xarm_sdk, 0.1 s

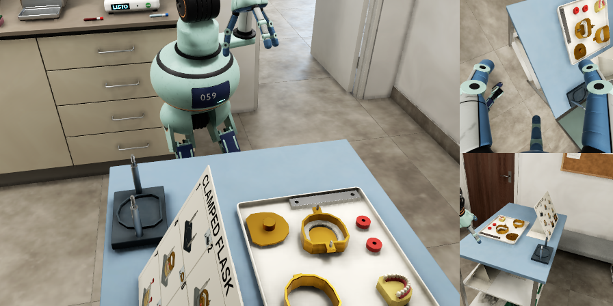R 377 4 276, 41 0 -91, 37 -92 17, 142, tips 0 -82 147, 71 41 147, -71 41 147. Base. Camera 1287 -498 693, -73 34 -59, 43 90 -1
arm.set_servo_cartesian([377.0, 4.1, 276.1, 169.7, -22.3, 25.7])
arm.set_gripper_position(850)
arm.move_thumb(0.0, -81.9, 146.7)
arm.move_index(70.9, 40.9, 146.7)
arm.move_middle(-70.8, 40.8, 146.7)
base.move(0.0, 0.0, 0.0)

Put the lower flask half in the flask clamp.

arm.set_servo_cartesian([376.4, 3.5, 276.3, 169.7, -22.3, 25.7])
arm.move_thumb(0.0, -81.8, 146.7)
arm.move_index(70.7, 40.8, 146.8)
arm.move_middle(-70.7, 40.7, 146.8)
base.move(4.3, 23.5, -2.0)
